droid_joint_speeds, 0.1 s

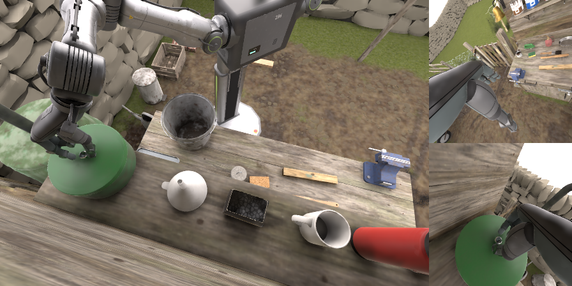R joints 3 126 77 85 -96 101, 424 -826 648, 19 -10 -98, -38 -93 2, 17, tips 18 31 148, 18 80 149, 8 52 89, -12 48 79, -26 47 71. L joints 20 145 113 134 -55 23, 448 406 684, 0 0 -100, -100 0 0, 114, tips 18 13 147, 25 -124 148, 5 -124 149, -15 -125 145, -33 -123 122. Torso joints 870. Camera 738 -604 1109, -35 19 -92, 48 87 -1

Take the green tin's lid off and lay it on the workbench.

[0.07, -0.06, 0.03, -0.08, -0.05, 0.00, 0.92, 0.000, 0.000, 0.000, 0.000, 0.000, 0.000, 0.000, 0.000, 0.000, 0.000, 0.000, 0.000, 0.000, 0.000, 0.000, 0.00, 0.01, 0.00, 0.01, 0.01, 0.00, 0.00, 0.000, 0.000, 0.000, 0.000, 0.000, 0.000, 0.000, 0.000, 0.000, 0.000, 0.000, 0.000, 0.000, 0.000, 0.000, 0.000]
